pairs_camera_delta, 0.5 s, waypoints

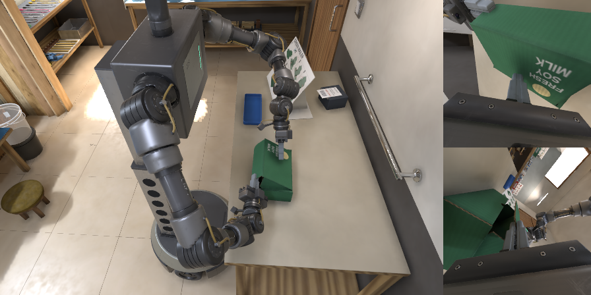R 136 123 1137, 15 -74 66, -77 -50 -39, 2. L 252 38 1183, 5 97 22, 16 -22 96, 0. Base. Camera 1821, -5 -68 -74

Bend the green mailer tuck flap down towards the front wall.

R: position x=+7 y=+8 z=+9 rotation rx=-3.0 ry=+12.9 rz=-11.6 grip=+18 | L: position x=-3 y=+2 z=+5 rotation rx=-0.2 ry=-0.1 rz=-0.1 grip=+1 | base forward=+0 left=+0 turn_left=+0.0
